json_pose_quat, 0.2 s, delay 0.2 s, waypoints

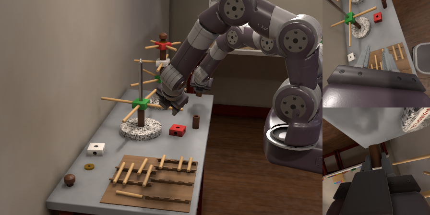R 578 -583 92, 29 -75 -59, 96 24 16, 29. L 470 32 240, 30 -64 -70, -87 11 -47, 34. Base. Camera -26 1217 763, 38 -84 -38, -91 -41 1
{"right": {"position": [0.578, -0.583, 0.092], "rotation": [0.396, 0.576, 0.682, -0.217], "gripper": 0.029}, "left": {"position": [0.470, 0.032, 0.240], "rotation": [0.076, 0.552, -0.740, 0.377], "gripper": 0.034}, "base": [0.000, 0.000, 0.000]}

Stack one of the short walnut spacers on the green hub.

{"right": {"position": [0.567, -0.524, 0.145], "rotation": [0.361, 0.829, 0.421, -0.069], "gripper": 0.000}, "left": {"position": [0.470, 0.033, 0.240], "rotation": [0.080, 0.550, -0.738, 0.383]}, "base": [0.000, 0.001, 0.000]}
